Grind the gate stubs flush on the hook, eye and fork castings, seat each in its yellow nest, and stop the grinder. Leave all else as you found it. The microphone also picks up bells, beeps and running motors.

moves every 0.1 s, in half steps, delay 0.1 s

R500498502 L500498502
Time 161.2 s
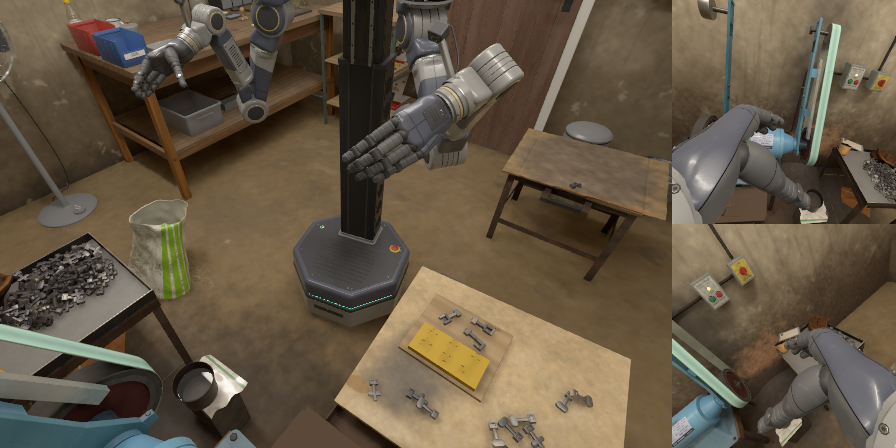C542 R394580471509550414401509495096t515488623i521606624m504606625r487607622l472604602e431625543 L514572380423562514535523591096t515512623i521394624m504394625r487393622l472396602e567609442

hold
R500500502
hold
hold
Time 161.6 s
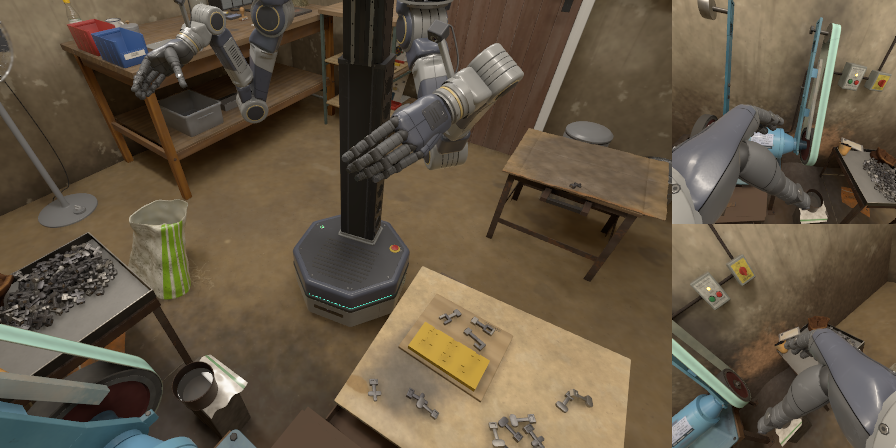C542 R394580471509550414401509495096t515488623i521606624m504606625r487607622l472604602e431625543 L514572380423562514535523591096t515512623i521394624m504394625r487393622l472396602e567609442

hold
hold
hold
hold
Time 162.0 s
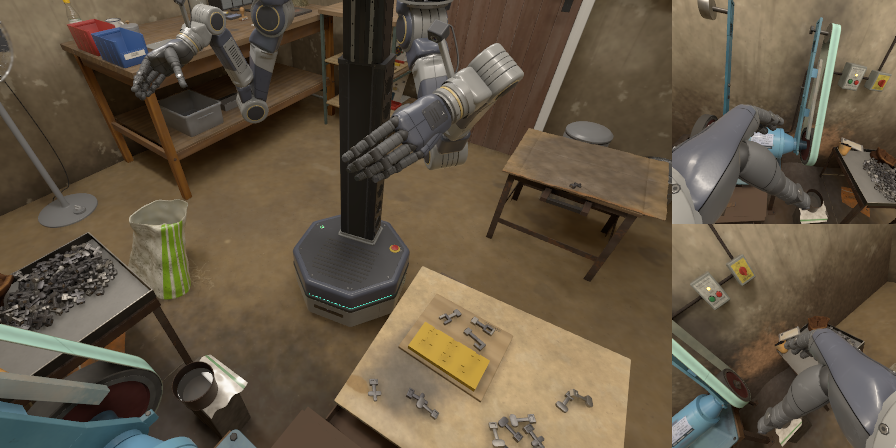C542 R394580471509550414401509495096t515488623i521606624m504606625r487607622l472604602e431625543 L514572380423562514535523591096t515512623i521394624m504394625r487393622l472396602e567609442

hold
hold
hold
hold
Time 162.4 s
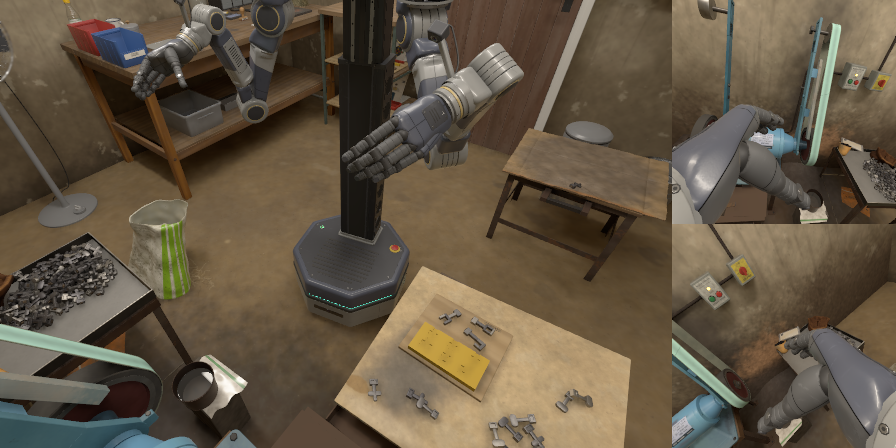C542 R394580471509550414401509495096t515488623i521606624m504606625r487607622l472604602e431625543 L514572380423562514535523591096t515512623i521394624m504394625r487393622l472396602e567609442

hold
hold
hold
hold
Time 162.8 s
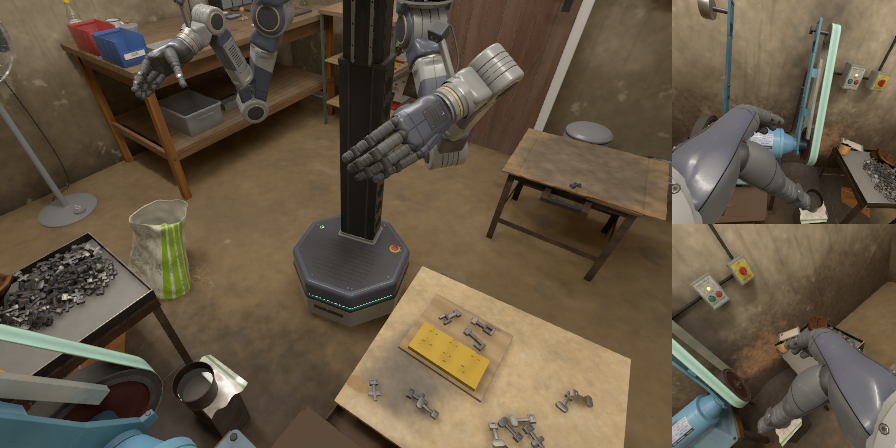C542 R394580471509550414401509495096t515488623i521606624m504606625r487607622l472604602e431625543 L514572380423562514535523591096t515512623i521394624m504394625r487393622l472396602e567609442

hold
hold
hold
hold
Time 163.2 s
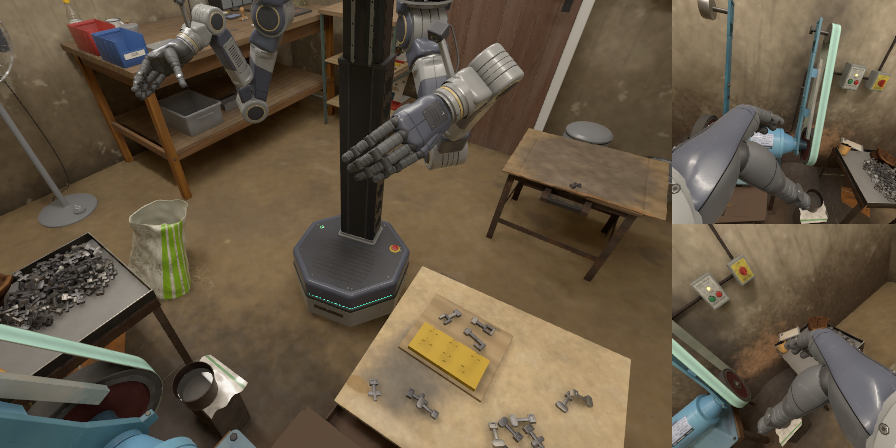C542 R394580471509550414401509495096t515488623i521606624m504606625r487607622l472604602e431625543 L514572380423562514535523591096t515512623i521394624m504394625r487393622l472396602e567609442

hold
hold
hold
hold
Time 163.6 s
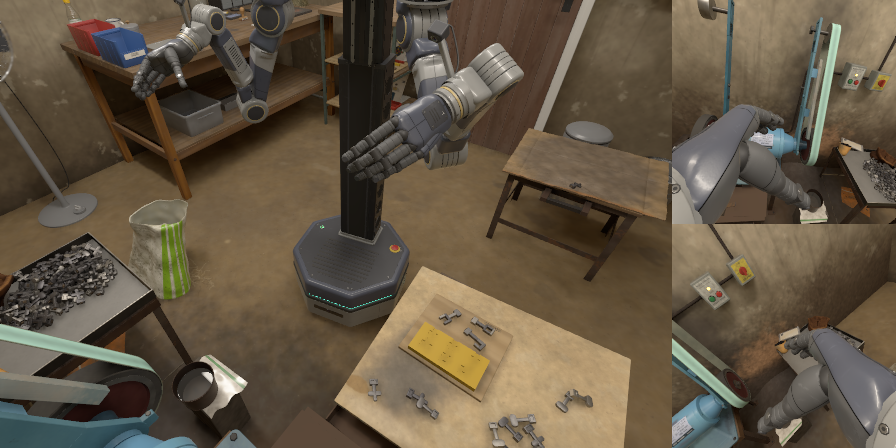C542 R394580471509550414401509495096t515488623i521606624m504606625r487607622l472604602e431625543 L514572380423562514535523591096t515512623i521394624m504394625r487393622l472396602e567609442

hold
hold
hold
hold
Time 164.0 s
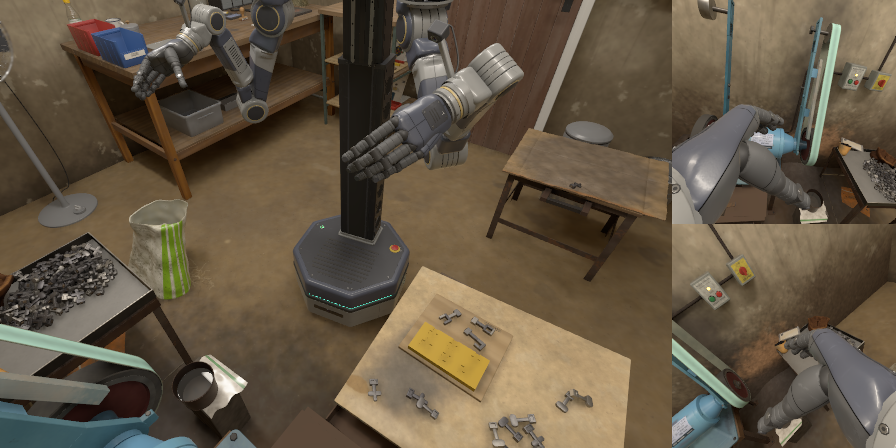C542 R394580471509550414401509495096t515488623i521606624m504606625r487607622l472604602e431625543 L514572380423562514535523591096t515512623i521394624m504394625r487393622l472396602e567609442

hold
hold
hold
hold
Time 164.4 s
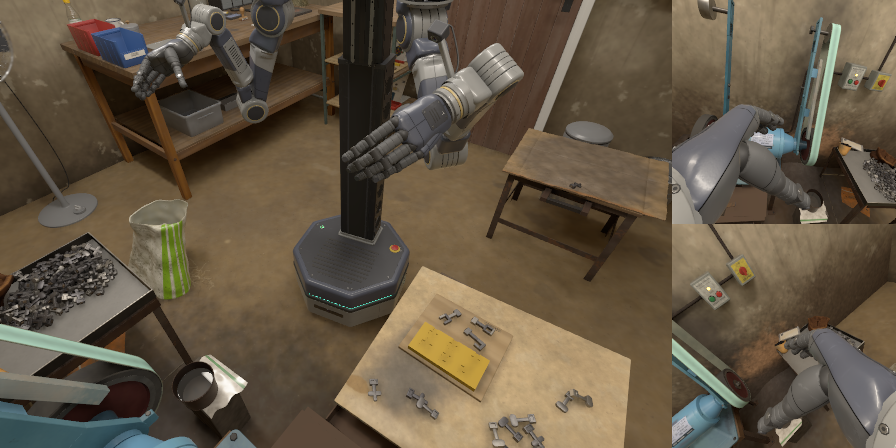C542 R394580471509550414401509495096t515488623i521606624m504606625r487607622l472604602e431625543 L514572380423562514535523591096t515512623i521394624m504394625r487393622l472396602e567609442

hold
hold
hold
hold
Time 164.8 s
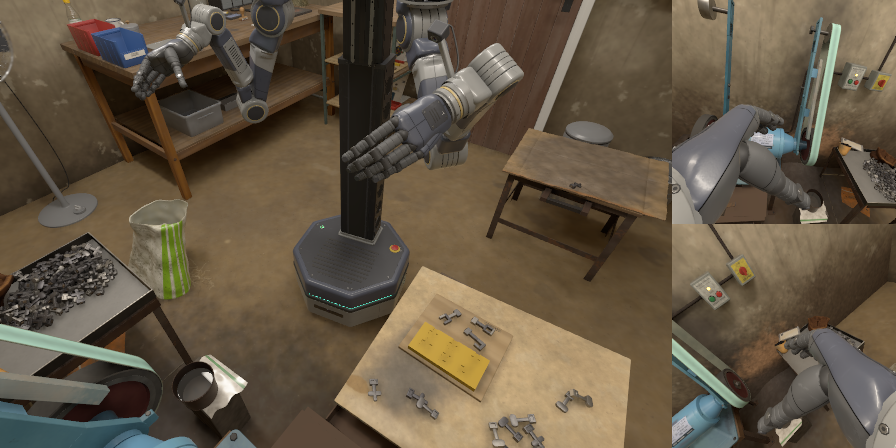C542 R394580471509550414401509495096t515488623i521606624m504606625r487607622l472604602e431625543 L514572380423562514535523591096t515512623i521394624m504394625r487393622l472396602e567609442

hold
hold
hold
hold
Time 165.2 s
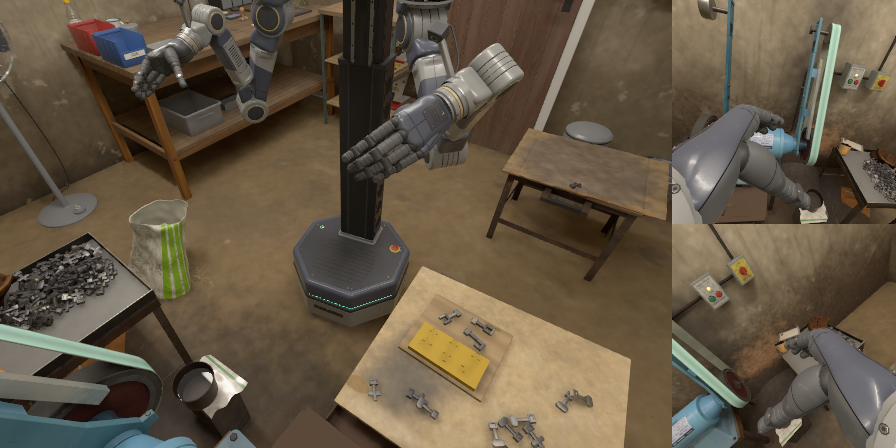C542 R394580471509550414401509495096t515488623i521606624m504606625r487607622l472604602e431625543 L514572380423562514535523591096t515512623i521394624m504394625r487393622l472396602e567609442

hold
hold
hold
hold
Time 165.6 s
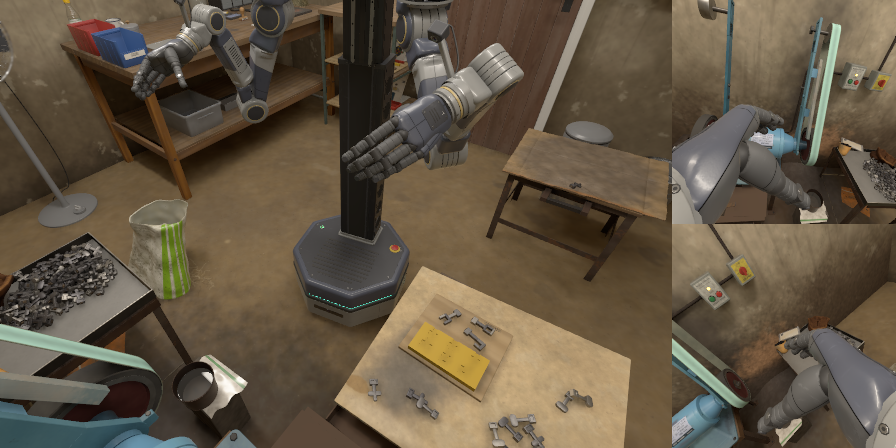C542 R394580471509550414401509495096t515488623i521606624m504606625r487607622l472604602e431625543 L514572380423562514535523591096t515512623i521394624m504394625r487393622l472396602e567609442

hold
hold
hold
hold
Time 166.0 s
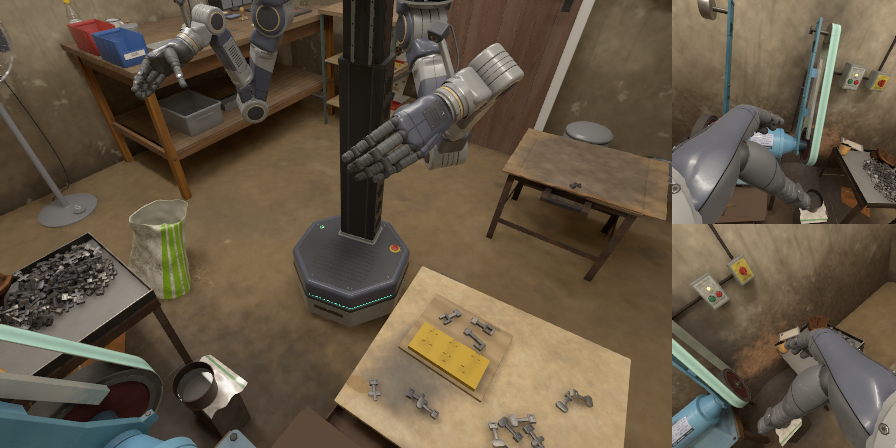C542 R394580471509550414401509495096t515488623i521606624m504606625r487607622l472604602e431625543 L514572380423562514535523591096t515512623i521394624m504394625r487393622l472396602e567609442

hold
hold
hold
hold
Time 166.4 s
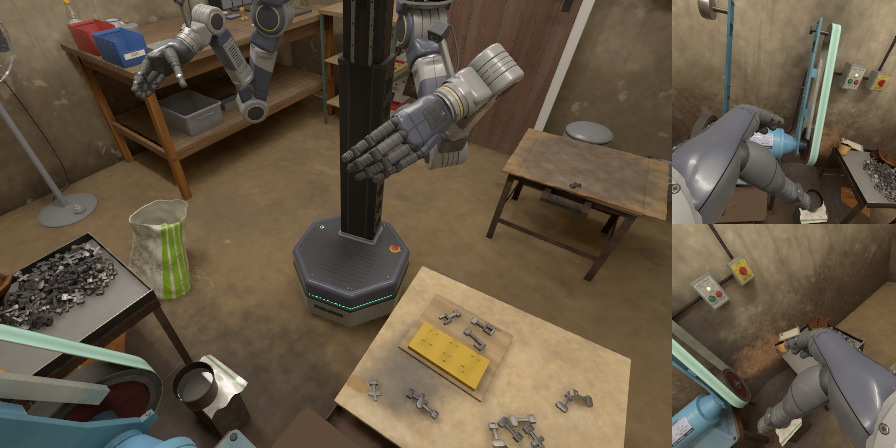C542 R394580471509550414401509495096t515488623i521606624m504606625r487607622l472604602e431625543 L514572380423562514535523591096t515512623i521394624m504394625r487393622l472396602e567609442

hold
hold
hold
R505500503502490512500 L511512512492496489500
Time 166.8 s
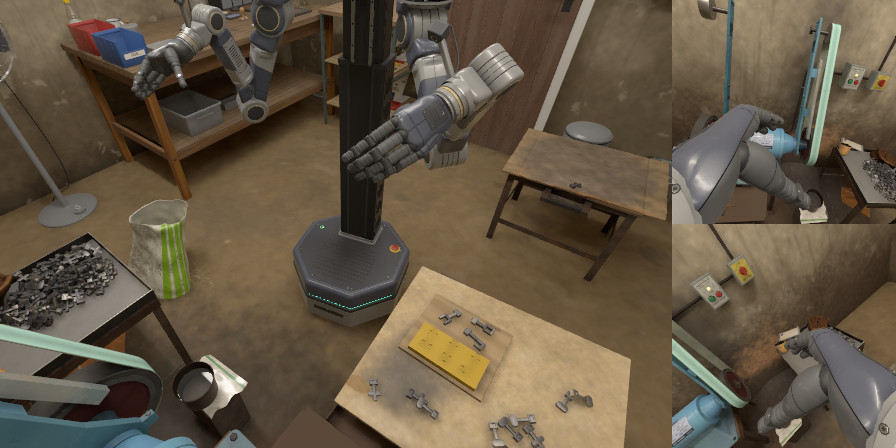C542 R394580471509550414401509495096t515488623i521606624m504606625r487607622l472604602e431625543 L514572380423562514535523591096t515512623i521394624m504394625r487393622l472396602e567609442

R507500505506478521500 L521524524484494479500
R509500506507474525500 L526528530480492473500
R509500506507474527500 L524526528480492473500
R509500504507474527500 L523528526480492473500
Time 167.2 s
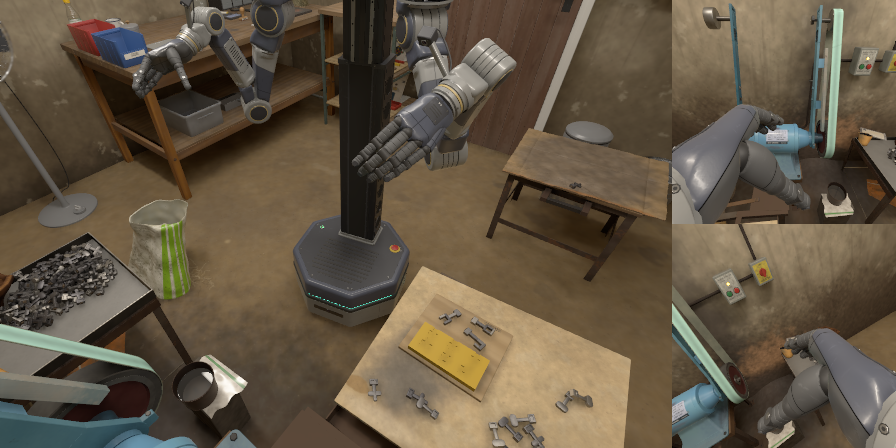C542 R396581471513556418402494480096t515488623i521606624m504606625r487607622l472604602e434626544 L519577384433574503534528590096t515512623i521394624m504394625r487393622l472396602e569612446

R509500504505474526500 L521528526481492475500
R509500504505474526500 L521528526483492475500
R509500504507474527500 L523530526482492473500
R511500504507474527500 L523530526480492473500
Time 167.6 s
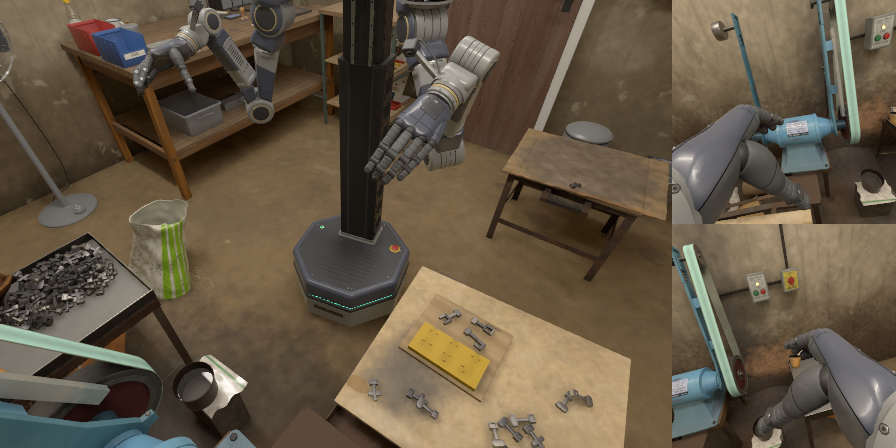C542 R398581472517563424411477461096t515488623i521606624m504606625r487607622l472604602e436626546 L524584389449585488534533588096t515512623i521394624m504394625r487393622l472396602e570617453

R511502506507476525500 L521530526480492473500
R509502504507476525500 L521530526480492473500
R509500504507474527500 L523530526483492475500
R511500504507474527500 L523530526483492475500
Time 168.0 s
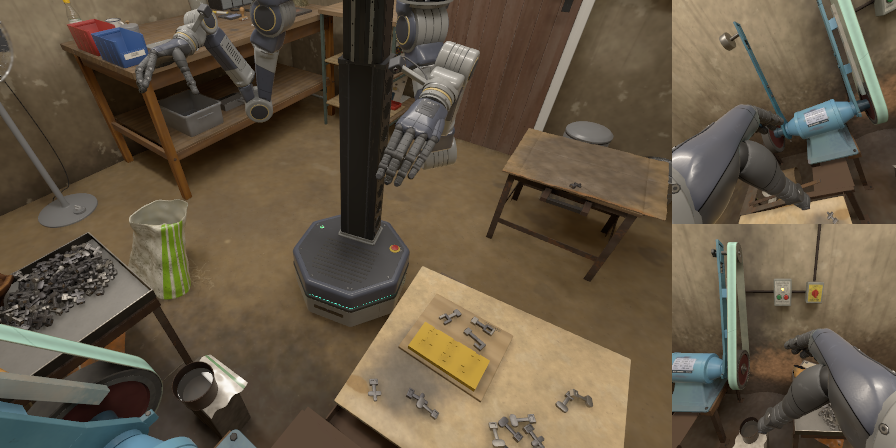C542 R400582473518571431426463443096t515488623i521606624m504606625r487607622l472604602e435626547 L529591393468590472536539585096t515512623i521394624m504394625r487393622l472396602e569622462

R511500504507474525500e485492515 L521528524483494475500
R511500504507474525500 L511516516489496484500
R511500504507474525500 L505504507
R511502504507474525500 L502500502
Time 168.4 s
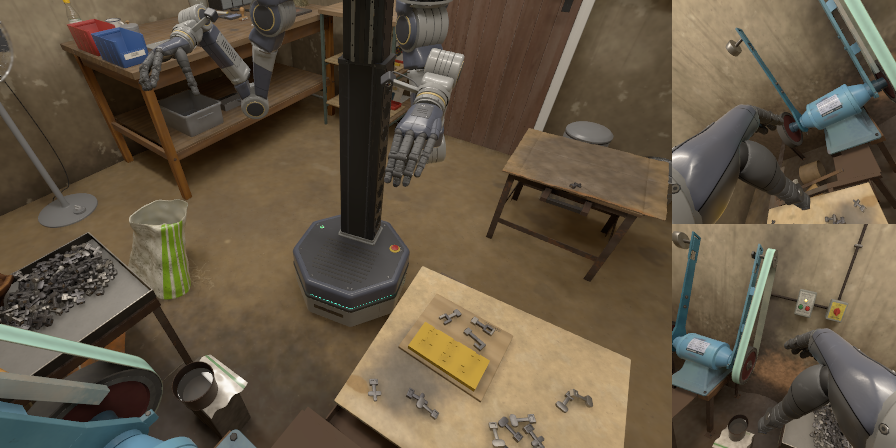C542 R402582474516578439447454428096t515488623i521606624m504606625r487607622l472604602e432624549 L533596397482591462538542582096t515512623i521394624m504394625r487393622l472396602e565627474

R513502504507474527500
R513500504507474527500
R513500504507474525500
R511500504507476525500
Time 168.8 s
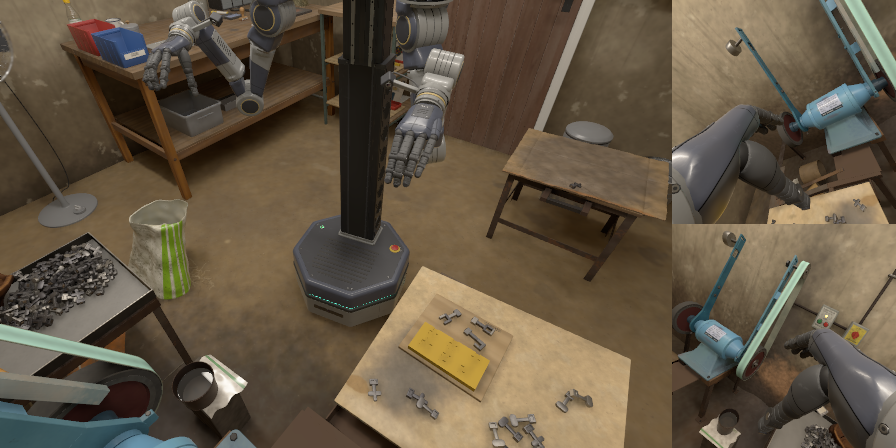C542 R404583475511584446473451418096t515488623i521606624m504606625r487607622l472604602e428622551 L533596397482591462538542582096t515512623i521394624m504394625r487393622l472396602e565627474

R511500504507476525500
R513502504507474525500
R513502506507476525500
R509500504503484516500
